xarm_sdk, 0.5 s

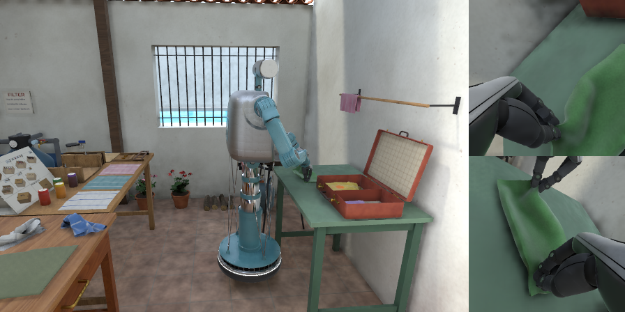R 370 -60 20, 0 0 -100, 77 64 0, 0, tips 16 48 123, 25 51 125, 6 47 125. L 401 121 69, 0 0 -100, -100 3 0, 0, tips 15 -37 125, 21 -51 126, 4 -51 126. Base. Camera -273 -1755 682, 9 96 -27, 100 -9 0
right.set_servo_cartesian([370.0, -60.1, 19.9, 179.8, 0.1, 130.0])
right.set_gripper_position(0)
right.move_thumb(16.1, 47.6, 123.0)
right.move_index(24.7, 51.0, 124.8)
right.move_middle(6.2, 47.5, 124.5)
left.set_servo_cartesian([401.0, 120.6, 69.2, -179.8, -0.1, -91.5])
left.set_gripper_position(0)
left.move_thumb(14.7, -36.8, 125.0)
left.move_index(21.1, -50.7, 125.7)
left.move_middle(4.4, -51.0, 125.6)
base.move(0.0, 0.0, 0.0)

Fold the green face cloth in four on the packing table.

right.set_servo_cartesian([370.1, -60.2, 18.6, 179.9, 0.2, 130.0])
right.move_thumb(18.1, 69.6, 111.3)
right.move_index(19.2, 36.4, 117.7)
right.move_middle(5.1, 40.0, 120.2)
left.set_servo_cartesian([394.0, 118.9, 71.6, -180.3, 0.0, -90.1])
left.move_thumb(18.2, -67.2, 111.0)
left.move_index(18.9, -29.6, 115.1)
left.move_middle(4.9, -40.3, 119.8)
base.move(0.0, -0.1, 0.0)
